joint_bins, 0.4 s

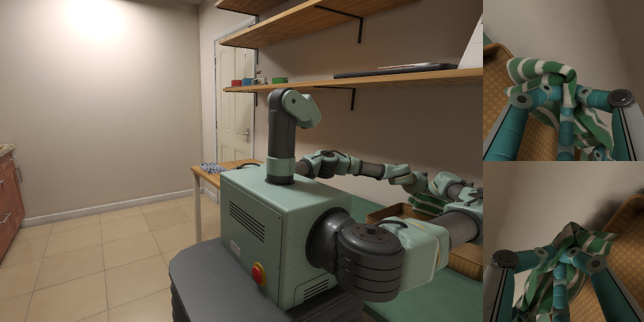R joints 93 10 -98 51 -157 50 57, 859 -95 184, 92 1 -39, -39 0 -92, 6, tips 0 -18 144, 3 -2 145, -11 1 145. L joints 96 4 -108 46 -152 49 64, 858 55 185, 92 0 -39, 39 1 92, 6, tips 0 17 144, 9 -2 145, -7 1 145. Torso joints 260. Base. Camera -323 -431 546, 49 84 -24, 87 -50 1

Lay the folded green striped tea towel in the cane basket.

126 130 126 133 151 138 110 35 128 128 128 128 128 128 128 128 128 126 130 127 134 152 137 109 26 128 128 128 128 128 128 128 128 128 129 128 128 128
